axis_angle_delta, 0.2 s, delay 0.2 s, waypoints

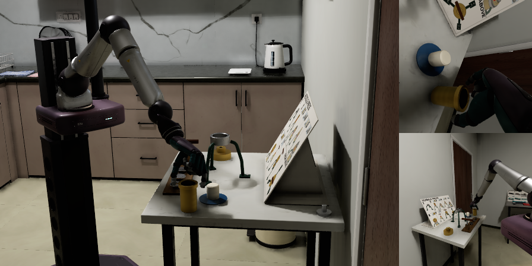R 752 37 86, 33 -43 -84, 79 61 0, 50, tips 15 2 125, 15 91 126, 6 44 75, -10 40 66, -21 39 59. Base. Camera 1874 -752 630, -77 57 -28, 60 80 -3

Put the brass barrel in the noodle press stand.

position: 0.0 0.0 0.0; gripper: 3.5; thumb: 0.0 1.0 0.0; index: 0.0 -1.0 0.0; middle: 0.0 0.0 0.0; ring: 0.0 0.0 0.0; little: 0.0 0.0 0.1
